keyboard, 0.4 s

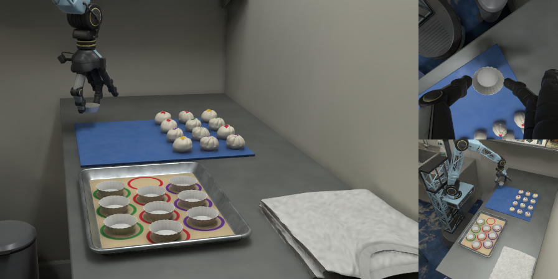R -378 429 1730, 1 100 3, 34 -3 94, 65, tips 0 -46 176, 30 117 164, 0 42 178, -30 118 163. Base. Camera 523, 1 30 95, 100 -3 0

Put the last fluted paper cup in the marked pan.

> d4 r1 s8 e1 x3
